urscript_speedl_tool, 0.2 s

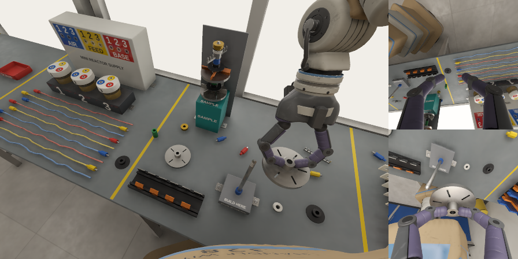R 180 328 165, -4 91 -42, 100 0 -9, 16, tips 0 -17 130, 0 15 131. L -376 297 158, 13 97 22, -86 0 52, 33, tips 0 25 146, 0 -25 147. Base. Head -14 52. Camera 567, 0 79 61, 100 0 0

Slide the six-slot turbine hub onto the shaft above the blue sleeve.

speedl(in_tool([0.001, 0.002, -0.001, 0.00, 0.00, 0.00]), a=5) # right
rq_move(252) # right
set_thumb([0.000, 0.000, 0.000]) # right
set_index([0.000, 0.000, 0.000]) # right
speedl(in_tool([0.000, -0.003, -0.001, 0.00, 0.00, 0.00]), a=5) # left
rq_move(186) # left
set_thumb([0.000, 0.000, 0.000]) # left
set_index([0.000, 0.000, 0.000]) # left
set_base([0.000, 0.000, 0.00])
set_head([0.00, 0.00])
